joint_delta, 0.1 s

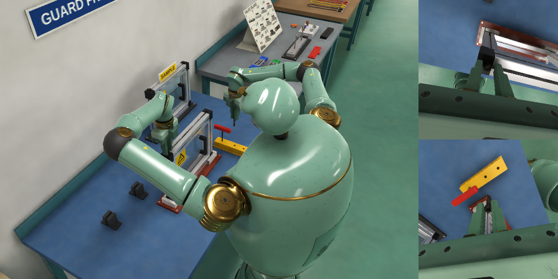R joints 103 53 -107 92 -114 93 -76, 508 -321 229, 0 0 -100, -100 6 0, 12. L joints 117 22 -112 94 -98 91 -122, 480 89 308, -1 0 -100, 33 -94 -1, 22. Torso joints 358. Base. Camera -330 645 1201, 54 -52 -66, -70 -72 -1

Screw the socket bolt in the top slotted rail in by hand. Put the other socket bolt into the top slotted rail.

R560465493475529555315488 L491504511501489509789500 B500500500
